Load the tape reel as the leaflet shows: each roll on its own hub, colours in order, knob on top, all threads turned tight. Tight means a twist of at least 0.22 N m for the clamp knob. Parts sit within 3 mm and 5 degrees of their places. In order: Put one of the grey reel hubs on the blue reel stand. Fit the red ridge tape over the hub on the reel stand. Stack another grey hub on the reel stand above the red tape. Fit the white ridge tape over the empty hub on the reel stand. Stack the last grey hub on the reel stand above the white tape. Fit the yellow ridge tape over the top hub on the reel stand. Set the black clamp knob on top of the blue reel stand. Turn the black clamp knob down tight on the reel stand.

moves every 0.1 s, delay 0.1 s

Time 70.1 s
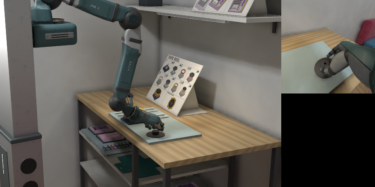C514 R516659715528575560591500458027t515518624i515576626m506543574e488535698

R500504500
R500505500
R500505500
R500505500
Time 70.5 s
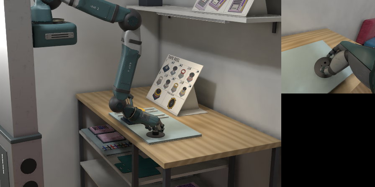C514 R516660715528575560591500458027t515518624i515576626m506543574e488536698

R500504500
R500504500
R500504500
hold
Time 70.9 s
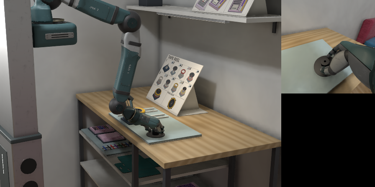C514 R516662715528575560591500458027t515518624i515576626m506543574e487538697

hold
Rt500506500i500493500
Rt500512500i500487500
hold
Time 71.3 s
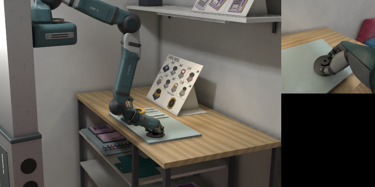C514 R516663715528575560591500458021t515522624i515571626m506543574e487538697

Rt500498500i500493499
Rt500502499i501495498
Rt501511497i502487496m500500498
Rt501521495i503483495m500500497
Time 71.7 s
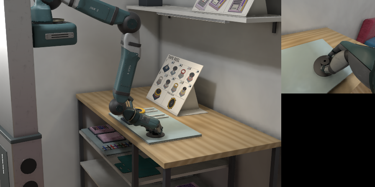C514 R516663715528575560591500458016t516523624i515565625m507543574e487538697

Rt500513497i501490497m500500497
Rt500510498i501492498m500500497
Rt500509498m500500497
Rm500500497
Rm500500497
hold
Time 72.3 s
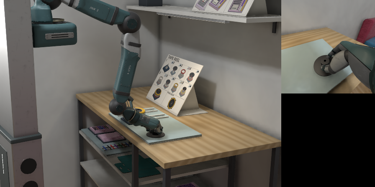C514 R516663715528575560591500458015t515524624i515565625m507544568e487538697

R500498500m500500497
R500492500
R500484500m500500497
R500475500
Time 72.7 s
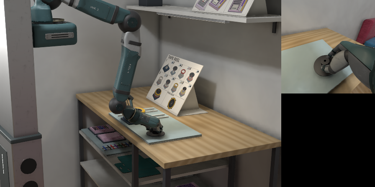C514 R516660715528575560591500458015t515524624i515565625m507544565e488537698

R499469501
R497463506500498500500m500501499
R494461515500496500500t501511497i501489497
R488471528500492500500t501514497i502487497m500501499
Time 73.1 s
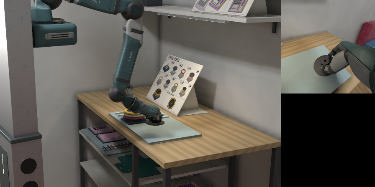C514 R515646717527575561591500459016t515524624i515565625m507544563e490525699

R483484539500489500500t501516496i502485496
R480494545500488500500t502517496i503483495
R480498547501487500500t502519495i503481494
R479500547501487500500t502520494i503480493
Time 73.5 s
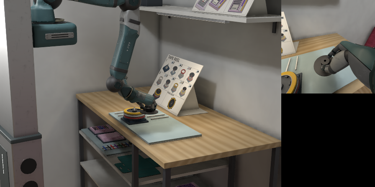C514 R507640736516575564597500477015t515525624i515565625m507545563e485516714

R479500546501488500500
R480500545500488500500
R481500543500489500500
R483500538500490500500t501518495i503482494
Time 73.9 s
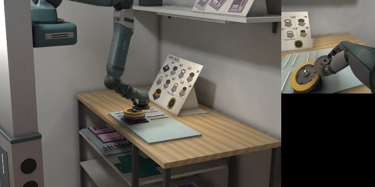C514 R498640754504575566600500494015t515525624i515565625m507545563e477516727

R485501532500492500500t502520494i504480493
R487504527500494501500t502517496i503483495
R490506521500495501500t501510498i502489497
R494508513500497500500t500508499i500492498
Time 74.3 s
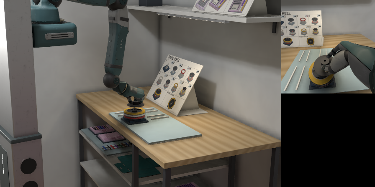C514 R492642766497575566600501504015t515525624i516565625m507545563e471517733

R497508506t501509498
R499505502
R499502500500500500500
hold
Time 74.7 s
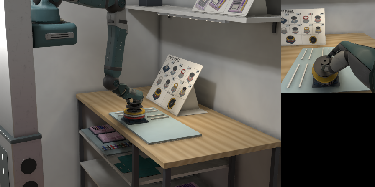C514 R492644768496575566600500505016t515524624i515565625m507545563e470519734

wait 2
R501501500501500499500
R501502500502500499500
R501503500
R501504500501500500500
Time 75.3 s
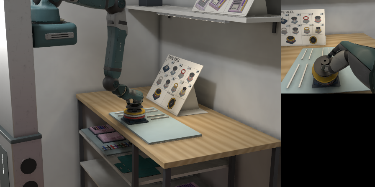C514 R492645768497574567600499505016t516524624i515566626m507545563e470520734

R500504500
R500504500
R500504500
R500504499
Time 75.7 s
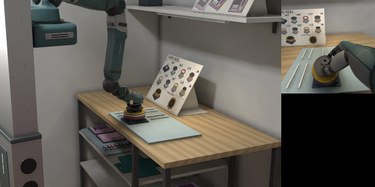C514 R492646768497573568600499505016t516524624i515566626m507545563e470522734

R500503499
R500501500500500500500
R500500500t500509498
hold
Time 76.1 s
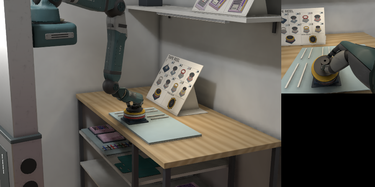C514 R492647768497573568600499505016t516524624i515566626m507545563e470523734

Rt500507499i501493499
Rt500502500i500498500
R500498500t500499500i500501500
R500493500499499499500t500497500i500503500
R500488500498498498500t500495500i500505500
R501487501495495495500t500491500i500510500m500499505
R502489502491492493500t500495500i500508500m500499506
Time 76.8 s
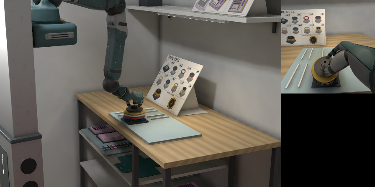C514 R492645768497574567600498506021t515521624i515569626m507545563e470520734

R503491502489490491500t500498500m499500507
R503493502489490491500t500501500m499500506
R505494503489490491500m500500505
R506496503489489491500
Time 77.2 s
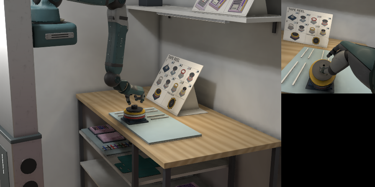C514 R493641768499583555597488521029t515517624i515577626m506544570e471514734

R506497503489489491500m500500502
R506498503489489491500
R506499503490489491500
R507499503490490491500
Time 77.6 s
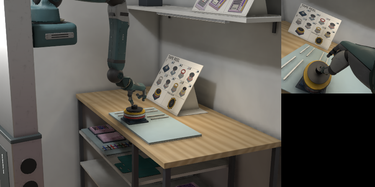C514 R496640769504592539589479541028t515517624i515577626m506544574e471510734

R509499503489489491500
R509500503490490492500
R505500502494494495500
hold
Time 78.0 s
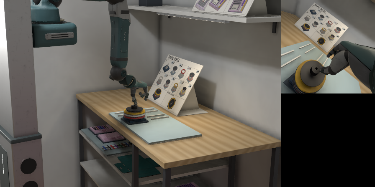C514 R500640770511596526579476556028t515517624i515577626m506544574e471509734

hold
hold
Rt504502500i500502500m500500502
Rt529517498i501515499m499502517
Rt549539486i505546488m498526545
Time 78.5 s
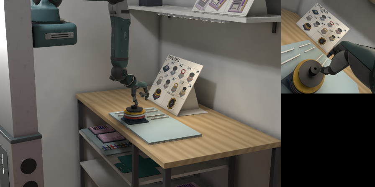C514 R500640770511596526578476557028t517518625i515578626m506544575e471509734

Rt549558469i508557478m497578545
Rt522566456i508545477m499606510
Rt493555460i508522484
Rt487531476i505508492
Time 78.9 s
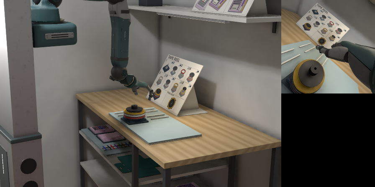C514 R500640770511596526578476557037t573581590i523635605m503630620e471509734

Rt491511492i501499501m501509492
Rt497493506i494478517m500480514
Rt493479513i490445527m499432520
Rt482465513i493421520m501401489
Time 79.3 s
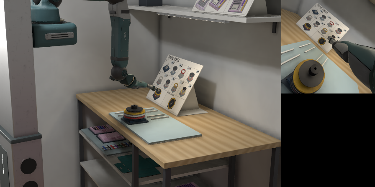C514 R500640770511596526578476557021t559598580i522628612m504640614e471509734

Rt470456502i497431507m502417459
Rt469462493i501458497m503458455
hold
Rt491490496i500494498m500498492
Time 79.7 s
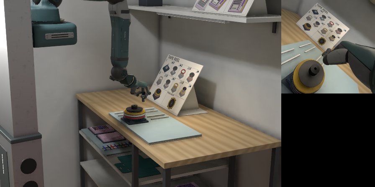C514 R500640770511596526578476557000t529552585i517552626m506544582e471509734

Rt497497499m500500494
R500504501t498498499
R499512502500499500500
R498517502
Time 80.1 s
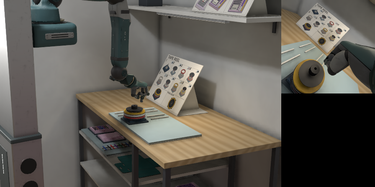C514 R500641770511596526578476557000t522546582i517548624m506544575e471509734

R499517500
R500514497
R501510495500501500500
R499507490
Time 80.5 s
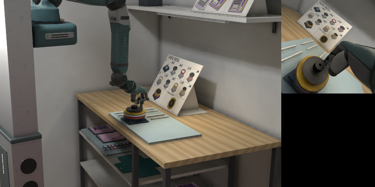C514 R500648770511596526578476557000t521545581i517548624m506544574e471517734

R497506482500502500500i500503501
R492506478499502501500
R484506479499501501500i500500501
R477506485499499501500i499502501
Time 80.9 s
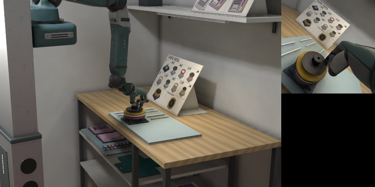C514 R498648763512596525580475555000t521545581i517550625m506544574e472517732

R472506494499497501500
R472505504499495501500i501495498
R474505514499493501500
R481506523499493501500i501496499
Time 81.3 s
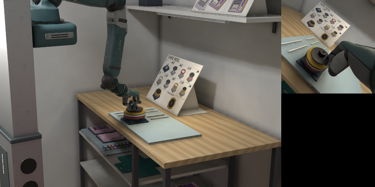C514 R487648761511596526577475559000t521545581i517549625m506544574e468518736

R489506528500494501500i500497499
R499506528500496501500i500499500
R508505526i500499500
R516505521
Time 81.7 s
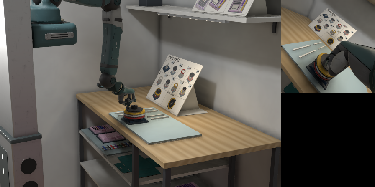C514 R485648772509596527572475565000t521544581i518542622m506544574e464517740

R523505514499502500500i499504501
R526505503500504500500i499506502
R526505493500505500500i499507502
R522505485500506500500t500501500i499508502
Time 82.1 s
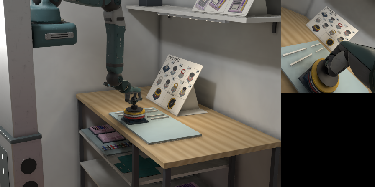C514 R494649776510596526574475562000t521543580i518543623m506544574e467517737

R517505479500506500500
R508505474500505500500i498509503
R499505472499504500500i498509503
R490505475
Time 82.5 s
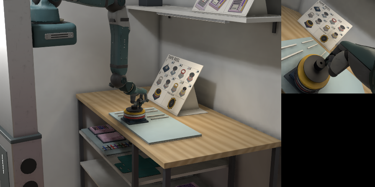C514 R499648767512596526579475556000t521544580i518545624m506544574e472517733

R481505480i499507502
R476506488499498501500i499504501
R473505497499496501500
R472505508499494501500
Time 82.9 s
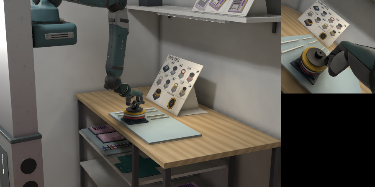C514 R493649760512596526579475556000t521544580i516553626m506544574e472518733

R476505518500493501500i500499500
R485505525500493501500i499500500
R494505529499494501500i500501500
R504505529
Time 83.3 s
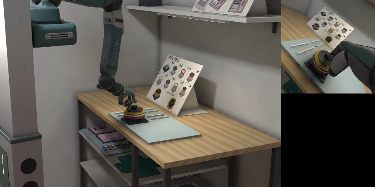C514 R484649767510596527573475564000t521544580i517546624m506544574e465517739

R513505525
R520505518500501500500i499503501
R525505509500503500500i499505502
R526505499500505500500
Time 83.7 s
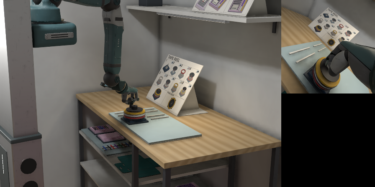C514 R489649776509596526572476565000t521544580i518544623m506544574e465517739

R525505490500506500500
R519505482500506500500
R512505476500505500500i498508503
R504505472499505500500
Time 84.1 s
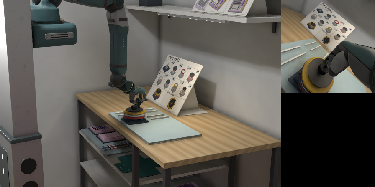C514 R498649773511596526577475559000t521544580i518542622m506544574e469518735

R494505472i498509503
R486505477
R478506483500499500500
R475506492500497501500i499504501
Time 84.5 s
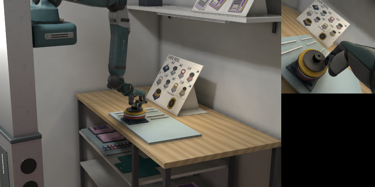C514 R496649762512596525579475556000t521544580i517548624m506544574e472517733

R473506503499495501500
R478506509499495501500i500498499
Ri500497499
Ri500497499
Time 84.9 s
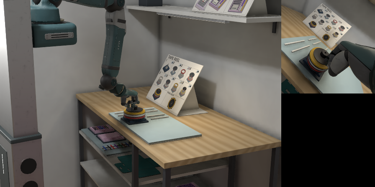C514 R487649762511596526576475560000t521544580i517551625m506544574e469518736

Ri501496499
Ri501495498
R494506505499498501500i501494498
R489506515499496501500i501493498
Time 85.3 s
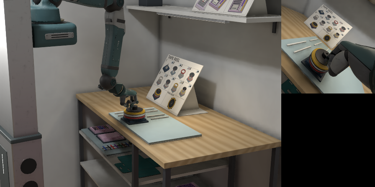C514 R487649762511596526576475560000t521544580i517549624m506544574e469518736

R490505522499495501500i501493498
R497505526499495501500i501493497
R507505526
R515505521500500500500
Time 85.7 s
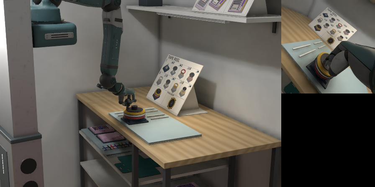C514 R484649770509596526572476565000t521544580i518541622m506544574e465518739

R521505513500502500500
R527504505500504500500i499502501
R527503494500505500500i499503502
R523504484500506500500i499504502
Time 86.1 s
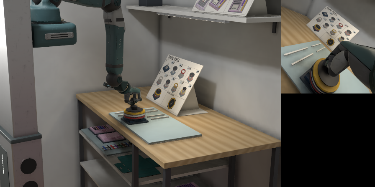C514 R493649777509596526574476563000t521544580i520534618m506544574e466518738

R516504477500506500500i499504502
R508504473500505500500i499504502
R498504472500504500500i499505503
R489504473i499506503
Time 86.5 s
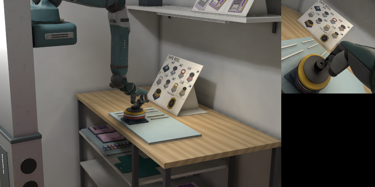C514 R500649769511596526579476557000t521544580i519536619m506544574e471518734

R482504478i499506503
R476505486499498500500i499505502
R472505495499496500500
R470505505499494501500
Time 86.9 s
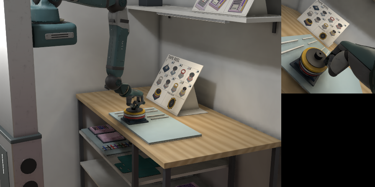C514 R494649761512596526579475556000t521544580i517550625m506544574e472518733

R472505517499492501500i502488496
R475505529499491501500i503481494
R483505535499492501500i504479494
R494505535499494501500i503481494
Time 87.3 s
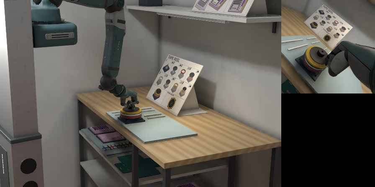C514 R486649766511596527574474562000t521544580i516556627m506544574e466518738

R504505530i503486494
R513505525500499501500i502492496
R520505516500502501500
R525504505500504500500
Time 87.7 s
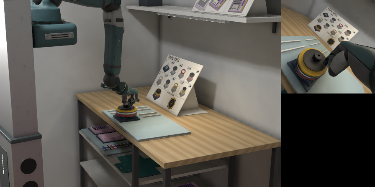C514 R489650775509596526572476565000t521544580i520534618m506544574e465518739

R526502492500506500500i500504503
R523503480500506500500i500505503
R515502475501506500500i499507504
R504500473500505500500i498509505
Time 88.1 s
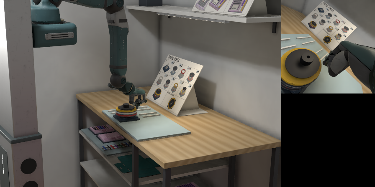C514 R498651773510596525577476560000t521544580i520536619m506544574e469519735

R494500474500503500500i499506503
R486500477i499504501
R479500484500499500500
R474500493500497500500
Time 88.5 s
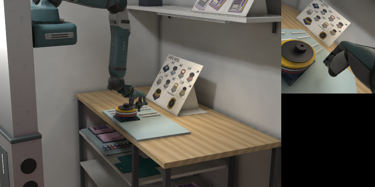C514 R496651761512596525580476555000t521544580i518545623m506544574e472519733

R473500502500495500500
R476501511500494500500
R482501516500494500500
R489502516500495500500
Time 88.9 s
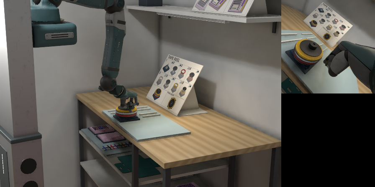C514 R485651763510596526575476561000t521544580i518545623m506544574e467520737

R494503514500497500500
R498503515501498500500i500503501
R501503518501498500500i499505502
R503502520i499508503
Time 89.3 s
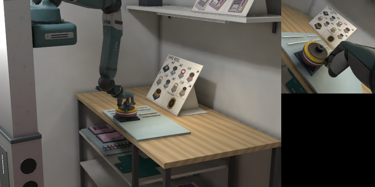C514 R482651767508596526573476564000t520542581i519539621m506544574e465520739

R504502515500499500500i498509504
Ri498512505
R504502505i498513505
Ri498512504
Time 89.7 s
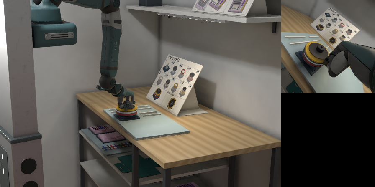C514 R483651771508596526572477566000t521543581i519538621m506544574e464520740

Ri498513505
R503501503i497515506
R503496502i497519507
R503489502i497518506
